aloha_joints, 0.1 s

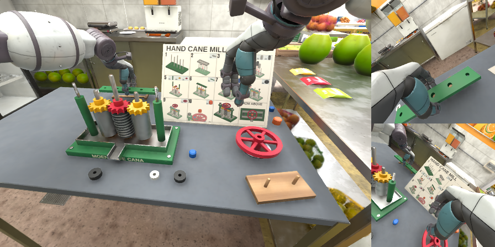R joints 145 46 -82 123 78 -83 64, 668 -63 215, 0 0 -100, 97 26 0, 29, tips 21 34 153, 34 82 154, 9 83 154. L joints -32 134 60 73 86 -48 37, 990 387 60, 1 1 -100, -100 -8 -1, 41, tips 21 -27 153, 33 -89 154, 9 -89 154. Torso joints 235. Base. Head 7 36. Camera 280 12 396, 80 11 -59, 13 -99 0
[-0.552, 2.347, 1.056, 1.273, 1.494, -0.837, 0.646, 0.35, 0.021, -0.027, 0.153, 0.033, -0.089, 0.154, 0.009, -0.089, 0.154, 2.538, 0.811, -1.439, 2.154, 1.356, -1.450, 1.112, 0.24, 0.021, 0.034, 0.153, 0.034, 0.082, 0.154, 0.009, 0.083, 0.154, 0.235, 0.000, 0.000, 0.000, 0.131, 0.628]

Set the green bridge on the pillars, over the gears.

[-0.494, 2.297, 1.084, 1.367, 1.474, -0.910, 0.673, 0.22, 0.024, -0.057, 0.145, 0.033, -0.074, 0.151, 0.008, -0.074, 0.149, 2.533, 0.811, -1.442, 2.155, 1.351, -1.447, 1.113, 0.24, 0.021, 0.033, 0.153, 0.034, 0.082, 0.154, 0.009, 0.083, 0.154, 0.237, 0.000, 0.000, 0.000, 0.134, 0.628]
